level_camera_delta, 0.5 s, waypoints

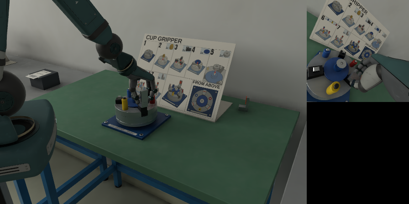R -49 387 824, -4 100 3, 85 2 52, 18, tips 16 30 124, 23 64 125, 7 63 125. Base. Camera 505, -1 43 90, 100 3 0

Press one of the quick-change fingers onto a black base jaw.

R500515499500500500485t503535485i498482494m498482492
